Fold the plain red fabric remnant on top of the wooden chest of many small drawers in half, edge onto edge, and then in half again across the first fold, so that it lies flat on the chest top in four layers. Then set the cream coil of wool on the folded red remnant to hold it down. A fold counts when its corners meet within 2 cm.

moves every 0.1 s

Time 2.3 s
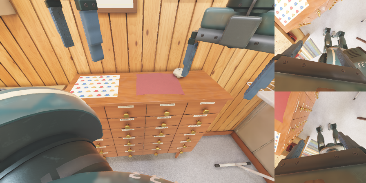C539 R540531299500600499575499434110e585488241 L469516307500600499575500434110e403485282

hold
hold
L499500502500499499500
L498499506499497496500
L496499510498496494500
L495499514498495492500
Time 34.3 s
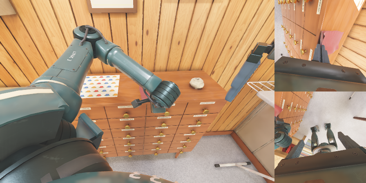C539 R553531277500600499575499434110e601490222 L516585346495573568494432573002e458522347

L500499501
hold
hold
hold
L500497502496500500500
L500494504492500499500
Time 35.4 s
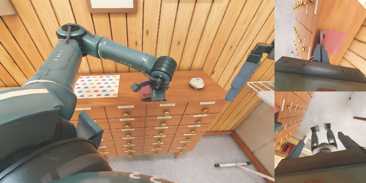C539 R553531277500600499575499434110e601490222 L515580349496588548493452587002e447521345

L499492507488500499500
L499492507488500499500
L499492509488500499500
L499493511488500499500
L499494513487500500500
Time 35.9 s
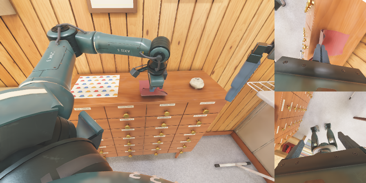C539 R553531277500600499575499434110e601490222 L515576353498596527492472596002e441521344

L499495515487500500500
L499495516487500499500
L498495517488500499500
L498495517488500499500
L499497517488500499500
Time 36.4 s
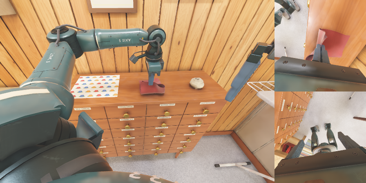C539 R553531277500600499575499434110e601490222 L514574361500600506492494599002e441523345

L499498517487500499500e509499502
L498500519488500500500
L498502521488500500500
L498505523488500500500
L498507524488500499500
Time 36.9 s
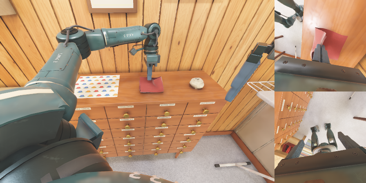C539 R553531277500600499575499434110e601490222 L514573371501599483493517598002e448524346

L497509525489500499500
L497510525491500499500
L498512523495499500500
L499515520
L499517514501500501500
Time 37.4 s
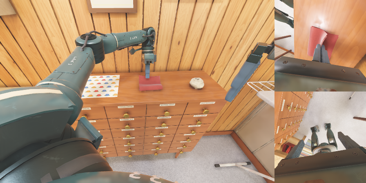C539 R553531277500600499575499434110e601490222 L513579383503595468492532594002e459528348

L499516508
L499510503
hold
hold
hold
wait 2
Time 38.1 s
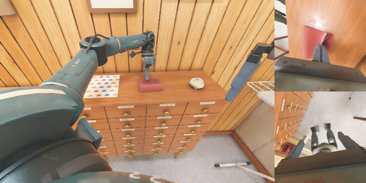C539 R553531277500600499575499434110e601490222 L512584386502595469492531595002e461530348

L501502503501500500500
L501504505
L501505506501500500500
L500504506501500500500
L500502504
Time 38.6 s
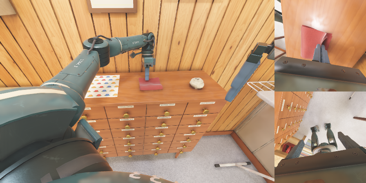C539 R553531277500600499575499434110e601490222 L513585388502595470493530595002e463531348

L500501502501500500500
hold
hold
L500500502501500500510
L500499503502500500522
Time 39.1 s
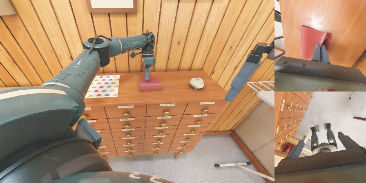C539 R553531277500600499575499434110e601490222 L513585389502596472493529596009e463531348

L500499503502500500500
L500498503502500500520
L500496503503500500500
L500492502504500500513
L500485501507500501500
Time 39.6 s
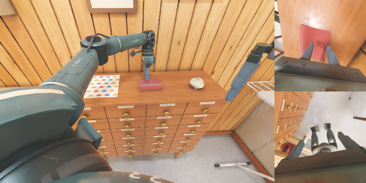C539 R553531277500600499575499434110e601490222 L513583390502597477492523597045e461530348

L501478501509500501512
L505475499511499501500
L512478497511499500500
L525488491510498500500
L536498486508497501500
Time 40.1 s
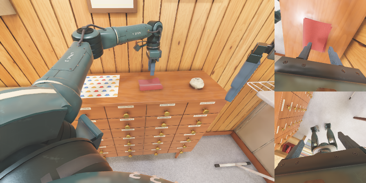C539 R553531277500600499575499434110e601490222 L520573388501600496490504599054e458523347

L535504485505497501500
L526504489503498500500e514496498
L513502494502499500500
hold
hold
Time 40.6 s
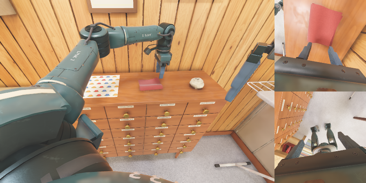C539 R553531277500600499575499434110e601490222 L529575384500600500487500599054e464522346

hold
hold
L500512500
L500524500
L499529500
L499526500
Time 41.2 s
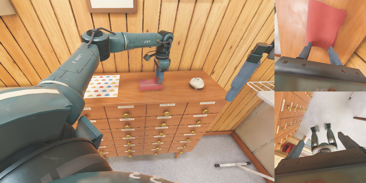C539 R553531277500600499575499434110e601490222 L529584384500600500487500599054e464525347

L500522500
L500517500
L500510500
hold
hold
hold
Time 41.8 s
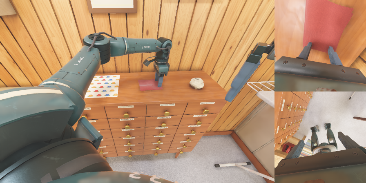C539 R553531277500600499575499434110e601490222 L529589384500600500487500599054e464528348

L500492500
L500480500
L501464501
L501454500501502500504
L505457499502507501500
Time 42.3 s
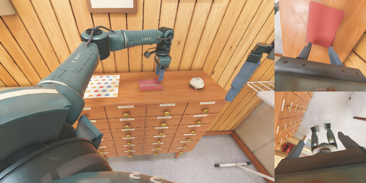C539 R553531277500600499575499434110e601490222 L529576384500600500488499599058e464523347

L509468498503513502503
L512484498504517503500
L513495497505518503504
L513501497505519503500
L513501497505519502503
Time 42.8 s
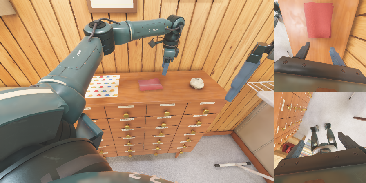C539 R553531277500600499575499434110e601490222 L534568383497600507514493599065e469519345

L513502498504519502500
L513502498504519502503e508496498
L513502498505519503500
L514501497505519503503
L514501497505519503500
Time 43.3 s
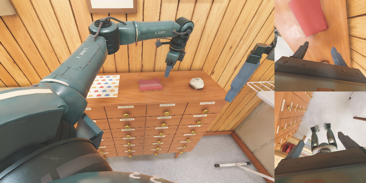C539 R553532277500600499575499434110e601490222 L541569382497598518550486586074e474518344

L514501497505519502503
L513501497505519502500
L513501497505519502504
L514501497505518503500
L514501497505518503503
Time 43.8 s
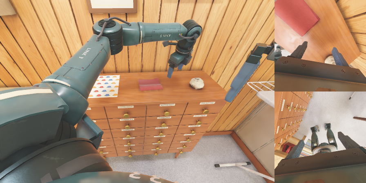C539 R553532277500600499575499434110e601490222 L549569380500596527576482562081e477518344

L514501497504519503500
L514501497504519502503
L514501497505519502500
L515501497505519502503
L514501497505519503500
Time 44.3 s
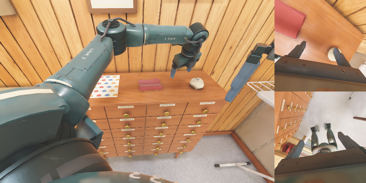C539 R553532277500600499575499434110e601490222 L556570379506594534594482531090e480518343

L514501497505518503504
L514501496505518503500
L515501496505519502503
L515501496504519502500
L514501497504519503503
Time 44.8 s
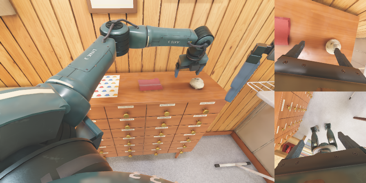C539 R553532277500600499575499434110e601490222 L564570377515591539599486496097e482518342

L514501497505519503500
L514501496505519502503
L515501495505519502500
L515501496505518502503
L514501496505517502500
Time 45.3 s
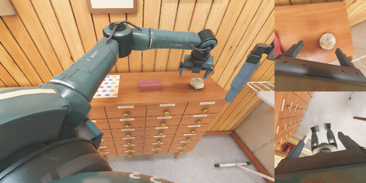C539 R553532277500600499575499434110e601490222 L571571375524588540592492462106e484520342

L513501496504516502500
L511501497503514502500
L509501498503512502504
L508501497503511502500
L508501497503511501500
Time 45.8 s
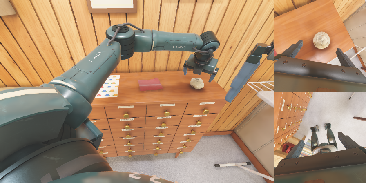C539 R553532277500600499575499434110e601490222 L577571374531587539580499440110e486521342

L505500498
L501500500500502500500
hold
L500500500500500500500
L501502501500500500497
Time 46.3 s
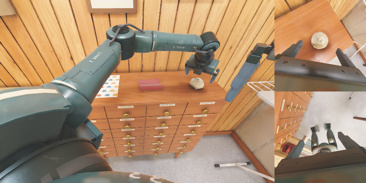C539 R553532277500600499575499434110e601490222 L578572373533587538576500435110e486521342

L503510504
L506519507500500500495
L509528510
L510530511
L509528510
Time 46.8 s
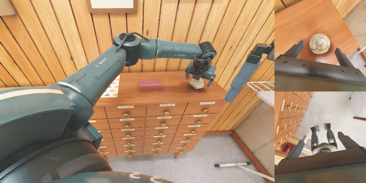C539 R553532277500600499575499434110e601490222 L582582377533587538576500435102e491527341

L507522509
L504513505
L501504502500500500497
hold
L500499499500500500495
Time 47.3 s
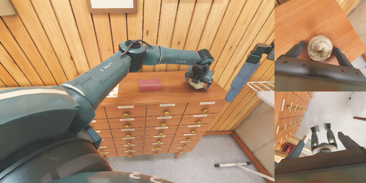C539 R553532277500600499575499434110e601490222 L583588379533587538576500435099e494531340

L500500500500500500495
L500500500500500500495
L500500500500500500495
L500500500500500500495
L500500500500500500495
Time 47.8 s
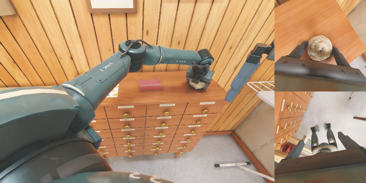C539 R553532277500600499575499434110e601490222 L583588379533587538576500435086e494531340

L500500500500500500495
L500500500500500500495
L500500500500500500495
L500500500500500500495
L500500500500500500495
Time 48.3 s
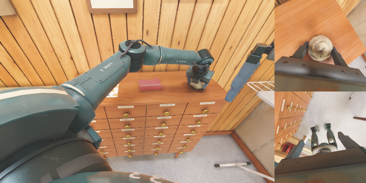C539 R553532277500600499575499434110e601490222 L583588379533587538576500435074e494531340

L500500500500500500495
hold
L500500500500500500495
L500500500500500500504
hold
L500499500500500500504
L500492500
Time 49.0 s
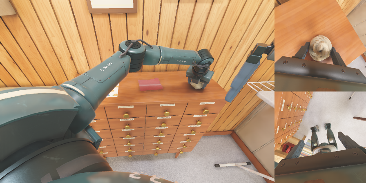C539 R553532277500600499575499434110e601490222 L583588379533587538576500435067e493531340

L500484500500500500504
L500481500
L500483500500500500504
L500490500
L500496500500500500504
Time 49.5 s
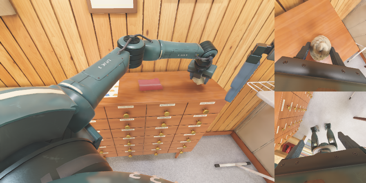C539 R553532277500600499575499434110e601490222 L583580379532587538576500435062e493528340

hold
L501500500500500500504
hold
L500500500500500500504
L498499500
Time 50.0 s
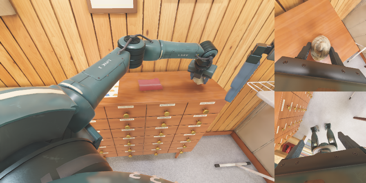C539 R553532277500600499575499434110e601490222 L583580379532587538576500435058e493528340

L490492501501499500504
L480485502500497500500e480485506
L466481504500496500504
L456484505500495500500
L451490506500494500504
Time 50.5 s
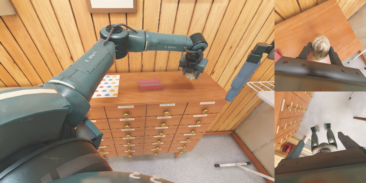C539 R553531277500600499575499434110e601490222 L568573381530586540580500440055e481521343

L449496505499494500500
L448500505499494501504
L447500505500493500500
L448500505500493500504
L448500506500494501500
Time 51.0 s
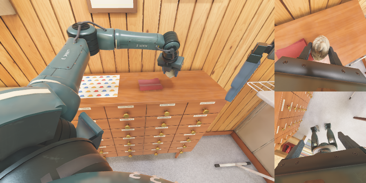C539 R553531277500600499575499434110e601490222 L544572383526586543586500449052e456520346

L449501506500494501500
L452503505500494500504
L461511503499495500500
L473519503500497500500
L487524501
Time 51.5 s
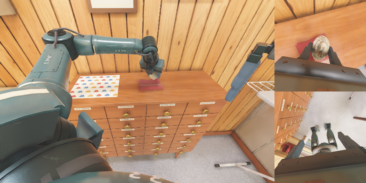C539 R553531277500600499575499434110e601490222 L522577385522586545590500456051e437524344

L496524500500499501504e498503500
L500519500
L501514500500500500500
L500508500
hold
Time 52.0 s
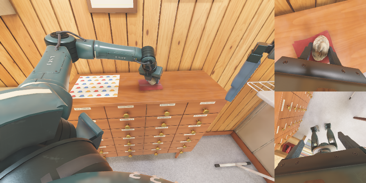C539 R553531277500600499575499434110e601490222 L521586385522587545590500457049e437526344

L500500500500500500504
hold
L500500500500500500540
L500499500500500500540
L500499500500500500540
L500500500500500500532
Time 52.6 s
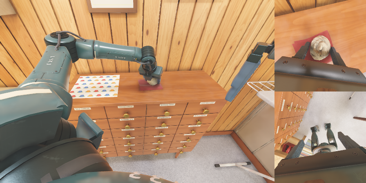C539 R553531277500600499575499434110e601490222 L521586385522587545590500457072e437526344

hold
hold
hold
hold
L500498499
L498490495
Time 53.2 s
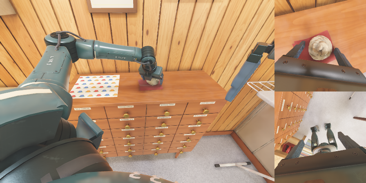C539 R553531277500600499575499434110e601490222 L521586385521587545590500457095e437526344

L495480490500500500504
L492470485
L491463482
L492458484
L494456487
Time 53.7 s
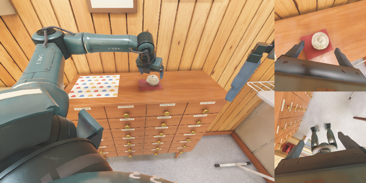C539 R553531277500600499575499434110e601490222 L517572379522587545590500457099e431523341

L496455492
L498456496e501485497
L500464498e502484497
L500475499e503489498
L500487499
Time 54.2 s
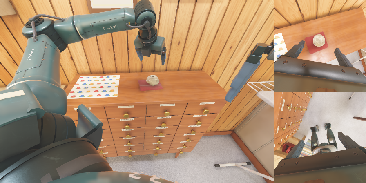C539 R553532277500600499575499434110e601490222 L516550375522587545590500456099e431516340

hold
hold
hold
hold
hold
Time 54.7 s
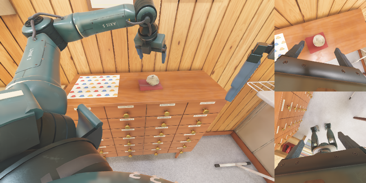C539 R553531277500600499575499434110e601490222 L516549375522587545590500457099e431516340

hold
hold
hold
hold
hold
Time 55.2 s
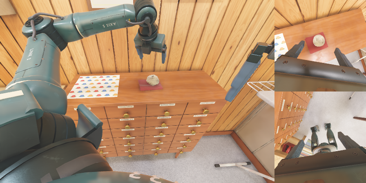C539 R553531277500600499575499434110e601490222 L516549375522587545590500457099e431516340

done
